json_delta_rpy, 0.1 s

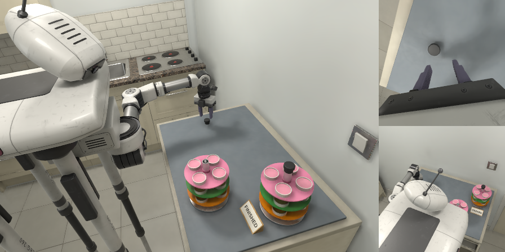R 634 402 93, -1 -1 -100, 71 -70 0, 51. Base. Camera 363 -662 808, 13 81 -58, 97 -23 -11

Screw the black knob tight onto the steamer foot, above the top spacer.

{"arm": {"position": {"x": 2.8, "y": 8.6, "z": -5.2}}}
